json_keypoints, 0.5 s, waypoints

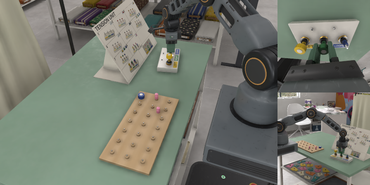R 470 -404 80, -1 0 -100, 35 -94 0, 25. Base. Camera 153 664 701, 33 -70 -63, -92 -40 -4
{"arm": {"points": [470.8, -403.8, 199.8, 461.5, -382.5, 79.9, 477.5, -425.1, 79.7]}, "base": [0.0, 0.0, 0.000]}

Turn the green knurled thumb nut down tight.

{"arm": {"points": [471.2, -403.4, 200.6, 483.1, -387.6, 80.4, 456.5, -419.6, 80.8]}, "base": [0.1, 0.0, 0.000]}
